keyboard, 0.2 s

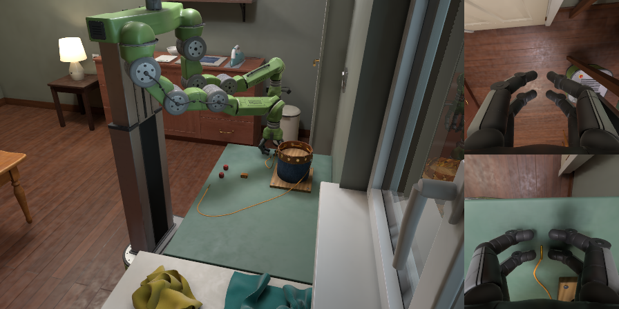R 193 835 1486, 0 100 0, 97 0 -25, 20, tips 18 -18 131, 18 18 131, -18 17 131, -18 -17 130. L 234 747 1832, 0 100 0, -35 0 -94, 14, tips 19 15 146, 18 -15 147, -18 -16 146, -18 16 147. Base. Camera 1638, 0 49 87, 100 0 0

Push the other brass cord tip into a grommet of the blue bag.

R> a5 r26 s3 x1 index 0 -1 0
